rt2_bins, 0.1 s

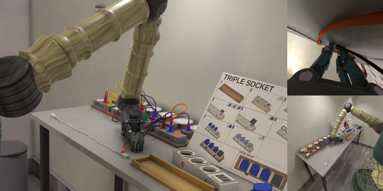R 539 -394 870, -79 -47 -40, 51 -86 0, 18. Camera -927 -932 1422, 92 32 -24, 34 -94 4

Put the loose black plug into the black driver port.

0 128 128 128 128 129 128 254
